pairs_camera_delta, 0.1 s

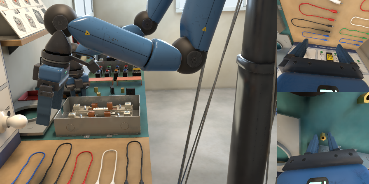R -260 44 1198, 4 94 35, 91 -18 38, 33. L -220 49 677, -21 93 29, 2 30 -95, 94. Base. Camera 475, -3 -94 -35

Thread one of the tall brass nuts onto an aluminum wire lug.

R: position x=+1 y=+0 z=+1 grip=-33 | L: position x=+0 y=+0 z=+0 | base forward=+0 left=+0 turn_left=+0.0
